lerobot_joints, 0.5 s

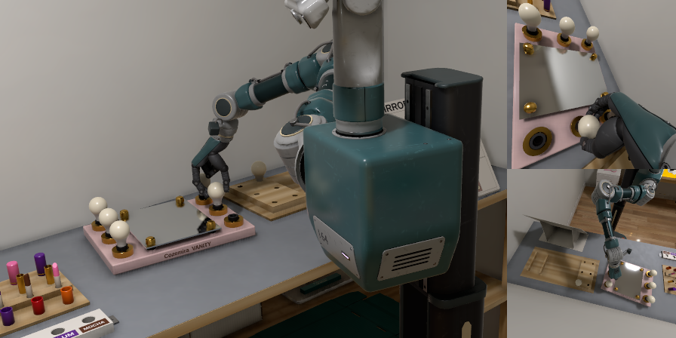R joints 65 135 -94 91 114 -46 -14, 94 -679 90, -20 15 -97, 78 -58 -25, 36, tips 15 21 124, 24 72 126, 6 72 125, -10 41 57, -22 41 52. Torso joints 627. Base. Camera 510 845 677, -31 -90 -32, -94 34 -7
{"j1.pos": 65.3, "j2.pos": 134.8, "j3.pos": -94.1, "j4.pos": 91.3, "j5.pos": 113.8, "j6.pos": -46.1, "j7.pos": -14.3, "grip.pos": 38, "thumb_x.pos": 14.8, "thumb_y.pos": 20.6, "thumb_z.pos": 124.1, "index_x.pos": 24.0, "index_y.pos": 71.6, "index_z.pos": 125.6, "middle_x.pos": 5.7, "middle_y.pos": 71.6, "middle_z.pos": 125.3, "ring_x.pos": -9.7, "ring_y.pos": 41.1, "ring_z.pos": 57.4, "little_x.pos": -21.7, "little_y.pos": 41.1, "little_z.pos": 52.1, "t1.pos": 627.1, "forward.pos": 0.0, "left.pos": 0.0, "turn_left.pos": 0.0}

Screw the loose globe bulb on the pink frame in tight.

{"j1.pos": 32.5, "j2.pos": 134.3, "j3.pos": -88.7, "j4.pos": 99.4, "j5.pos": 103.3, "j6.pos": -32.8, "j7.pos": 63.1, "grip.pos": 22, "thumb_x.pos": 17.3, "thumb_y.pos": 37.4, "thumb_z.pos": 121.2, "index_x.pos": 22.1, "index_y.pos": 61.1, "index_z.pos": 123.2, "middle_x.pos": 5.6, "middle_y.pos": 63.0, "middle_z.pos": 122.9, "ring_x.pos": -10.6, "ring_y.pos": 42.6, "ring_z.pos": 55.7, "little_x.pos": -21.6, "little_y.pos": 41.7, "little_z.pos": 51.0, "t1.pos": 627.3, "forward.pos": 0.1, "left.pos": 0.0, "turn_left.pos": 0.0}
